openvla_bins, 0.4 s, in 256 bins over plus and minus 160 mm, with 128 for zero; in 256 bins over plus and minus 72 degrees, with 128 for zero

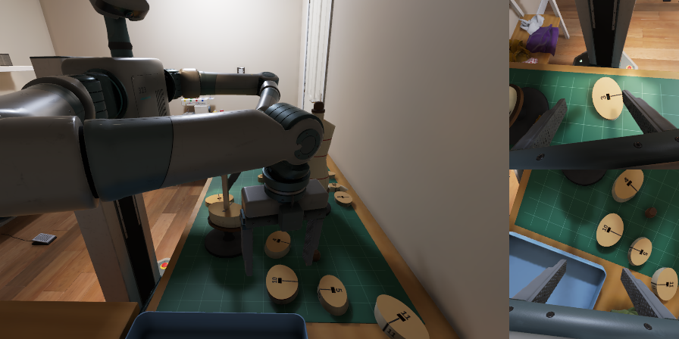R 45 173 470, -1 86 52, 98 -10 17, 103. L -111 42 954, -52 82 23, -21 -38 90, 105. Base. Camera 528, -2 -92 -40

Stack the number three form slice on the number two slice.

128 128 128 128 128 128 205 113 147 146 128 127 128 208 128 128 128
